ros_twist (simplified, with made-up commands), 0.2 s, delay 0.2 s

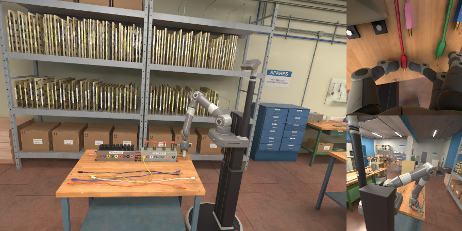R 334 -237 7, -6 -6 -100, -23 -97 8, 21, tips 0 -24 157, 30 113 166, 0 21 159, -30 115 166. Base. Camera 830 1588 925, -18 -95 -24, -98 16 8

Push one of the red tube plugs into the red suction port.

twist: {linear: {x: -0.001, y: 0.001, z: 0.009}, angular: {x: 0.00, y: 0.00, z: 0.00}}
gripper: {position: 0.023}
thumb: {thumb_x: 0.000, thumb_y: 0.000, thumb_z: 0.000}
index: {index_x: 0.000, index_y: 0.000, index_z: 0.000}
middle: {middle_x: 0.000, middle_y: 0.000, middle_z: 0.000}
ring: {ring_x: 0.000, ring_y: 0.006, ring_z: -0.006}
cmd_vel: {linear: {x: 0.000, y: 0.000}, angular: {z: 0.00}}
